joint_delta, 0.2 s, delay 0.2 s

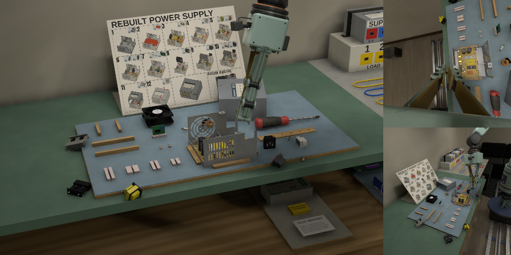R joints -33 38 95 31 41 -40, 693 575 162, -4 38 -92, 76 -59 -28, 7. Torso joints 67. Base. Camera -223 1558 816, 67 -59 -46, -67 -74 -3

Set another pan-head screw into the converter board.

R458536400329589836498 B500500500
